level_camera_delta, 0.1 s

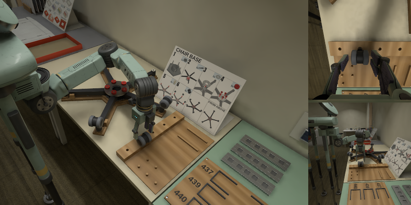R -9 728 644, -3 100 3, 72 0 69, 61. Base. Camera 828, 4 66 75, 100 -6 0

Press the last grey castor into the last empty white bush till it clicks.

R500526500
